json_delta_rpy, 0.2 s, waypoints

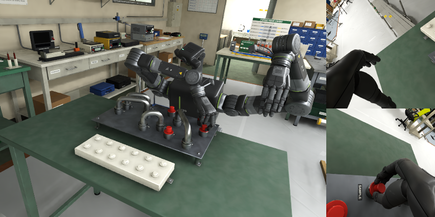R 391 157 947, 0 0 -100, 48 88 0, 18, tips 14 28 124, 24 58 125, 6 63 126, -10 43 56, -22 42 51. L 473 356 1135, 0 0 -100, -100 0 0, 96, tips 15 12 123, 21 -106 124, 4 -106 125, -13 -107 122, -28 -104 102. Base. Camera 1239 324 1411, -82 -37 -43, -44 89 8

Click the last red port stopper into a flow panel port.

{"right": {"position": {"x": 0.3, "y": -0.3, "z": 0.9}, "rotation": {"roll": -0.1, "pitch": 0.1, "yaw": 0.0}, "grip": 0.22, "thumb": {"thumb_x": 0.0, "thumb_y": -2.0, "thumb_z": 0.0}, "index": {"index_x": 0.0, "index_y": 2.0, "index_z": 0.0}, "middle": {"middle_x": 0.0, "middle_y": 2.0, "middle_z": 0.0}, "ring": {"ring_x": -0.1, "ring_y": 0.2, "ring_z": -0.2}, "little": {"little_x": 0.4, "little_y": 0.0, "little_z": 0.0}}, "left": {"position": {"x": 0.5, "y": 0.2, "z": -0.6}}, "base": {"forward": -0.1, "left": 0.1, "turn_left": 0.0}}
